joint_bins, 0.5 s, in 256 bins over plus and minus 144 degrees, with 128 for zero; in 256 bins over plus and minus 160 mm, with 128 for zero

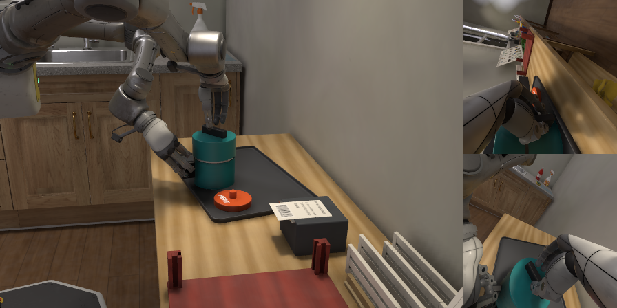R joints 100 91 -112 132 94 -28 -1, 527 -288 176, 0 0 -100, 57 82 0, 29, tips 15 29 133, 24 75 135, 6 73 135, -11 73 131. L joints 91 2 -90 97 -154 58 -150, 457 -287 54, 68 -4 -73, 6 100 0, 9, tips 16 -35 134, 27 -61 135, 6 -61 135, -11 -47 60. Torso joints 692. Camera 62 -1406 541, 40 85 -35, 91 -42 1

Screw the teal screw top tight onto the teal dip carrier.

114 119 151 109 160 94 68 71 128 128 129 128 125 129 128 128 128 127 127 129 128 128 128 128 128 128 128 0 128 128 128 128 129 127 128 128 128 128 128 128 128
